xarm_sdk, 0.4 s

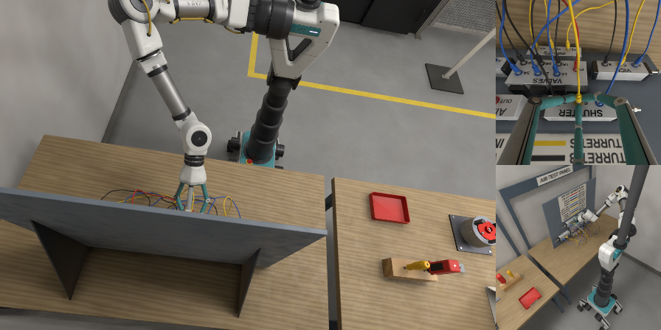R 685 -284 1055, 70 3 -71, 31 88 35, 13, tips 0 -11 200, 10 7 198, -14 8 200. Base. Camera 907 -191 1964, -45 7 -89, -10 99 13
arm.set_servo_cartesian([684.8, -283.8, 1055.2, 153.8, 37.6, 143.8])
arm.set_gripper_position(64)
arm.move_thumb(0.0, -11.3, 199.6)
arm.move_index(9.5, 6.9, 198.0)
arm.move_middle(-13.5, 8.1, 200.0)
base.move(0.0, 0.0, 0.0)

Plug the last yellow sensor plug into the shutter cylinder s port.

arm.set_servo_cartesian([691.4, -282.9, 1055.7, 153.8, 37.7, 143.8])
arm.set_gripper_position(0)
arm.move_thumb(0.0, -1.7, 196.6)
arm.move_index(1.0, -5.1, 193.6)
arm.move_middle(-13.4, 8.1, 200.0)
base.move(-0.1, 0.0, 0.0)
